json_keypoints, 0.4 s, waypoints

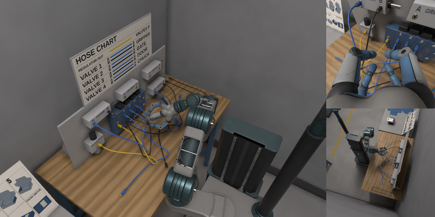R -164 -488 226, 39 -72 -57, -82 2 -58, 38, tips 0 -28 157, 28 0 157, 0 28 158, -29 0 157. Base. Camera 557 41 1146, -62 -39 -69, -54 84 1
{"arm": {"points": [-210.3, -401.4, 294.6, -140.2, -488.8, 242.8, -187.5, -487.8, 209.4], "thumb": [0.0, -28.4, 157.4], "index": [28.2, 0.0, 157.3], "middle": [0.0, 28.5, 157.7], "ring": [-28.6, 0.0, 157.4]}, "base": [0.0, 0.0, 0.000]}

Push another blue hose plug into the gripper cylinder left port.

{"arm": {"points": [-116.3, -368.9, 280.1, -16.8, -418.7, 226.7, -60.9, -436.8, 193.2], "thumb": [0.0, -28.6, 157.5], "index": [28.5, 0.0, 157.4], "middle": [0.0, 29.0, 157.7], "ring": [-29.4, 0.0, 157.7]}, "base": [-0.2, 0.0, 0.000]}
